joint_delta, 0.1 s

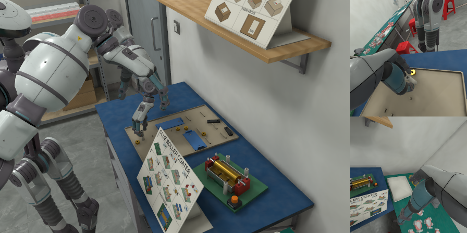R joints 105 38 -59 109 70 -106 61, 636 -106 646, 0 0 -100, 100 0 0, 119, tips 21 -14 152, 30 130 154, 6 130 155. L joints 38 95 -73 119 120 -44 -99, 284 427 72, 0 0 -100, 10 100 0, 32, tips 21 -32 153, 30 -84 154, 5 -84 154. Torso joints 560. Base. Camera 1058 -808 1118, -34 76 -56, 92 38 -6

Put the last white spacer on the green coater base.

L500500500500500500500492t500495500i500505500m500504500 B500500500
